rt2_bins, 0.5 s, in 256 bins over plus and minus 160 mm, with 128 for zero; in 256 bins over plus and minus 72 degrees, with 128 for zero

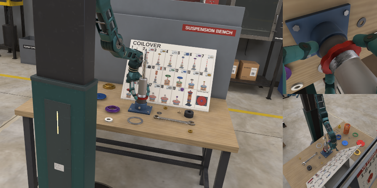R 442 -138 78, -26 -43 -87, -44 -75 50, 70, tips 0 -30 149, 44 25 152, -44 25 152. Base. Camera -981 -560 692, 89 26 -37, 31 -95 9

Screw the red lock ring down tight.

0 128 128 128 128 128 128 100 128 106 131 150 142 132 104 141 133 128 128 128
